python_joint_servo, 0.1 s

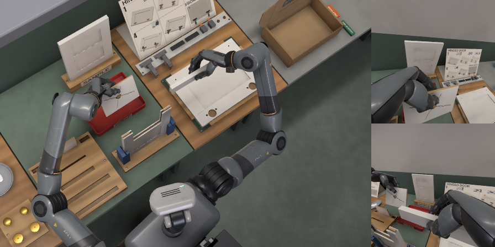R joints -17 68 60 98 -72 92 -164, 381 -440 360, 10 61 -78, 99 -12 4, 9, tips 17 33 123, 25 59 124, 6 58 124, -13 57 121. L joints 80 21 -36 75 -108 78 -109, 536 -200 335, -32 -63 -70, -95 16 28, 0, tips 17 -38 123, 24 -55 125, 6 -53 124, -13 -52 121. Torso joints 566. Base. Camera -44 216 1929, 19 -30 -94, -70 -71 8
right.servo_j([-0.295, 1.182, 1.046, 1.711, -1.262, 1.610, -2.858])
right.gripper.move(0.009)
right.move_thumb(0.017, 0.033, 0.123)
right.move_index(0.025, 0.059, 0.124)
right.move_middle(0.006, 0.058, 0.124)
right.move_ring(-0.013, 0.057, 0.121)
left.servo_j([1.397, 0.363, -0.634, 1.308, -1.890, 1.365, -1.905])
left.gripper.move(0.000)
left.move_thumb(0.017, -0.038, 0.123)
left.move_index(0.024, -0.055, 0.125)
left.move_middle(0.006, -0.053, 0.124)
left.move_ring(-0.013, -0.052, 0.121)
torso.move(0.566)
base.move(0.000, 0.000, 0.000)

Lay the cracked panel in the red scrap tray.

right.servo_j([-0.295, 1.183, 1.046, 1.708, -1.261, 1.611, -2.860])
right.gripper.move(0.000)
right.move_thumb(0.021, 0.067, 0.108)
right.move_index(0.023, 0.039, 0.116)
right.move_middle(0.006, 0.044, 0.117)
right.move_ring(-0.013, 0.052, 0.119)
left.servo_j([1.331, 0.330, -0.662, 1.226, -1.871, 1.333, -1.965])
left.move_thumb(0.022, -0.073, 0.104)
left.move_index(0.022, -0.035, 0.115)
left.move_middle(0.006, -0.043, 0.119)
left.move_ring(-0.013, -0.046, 0.118)
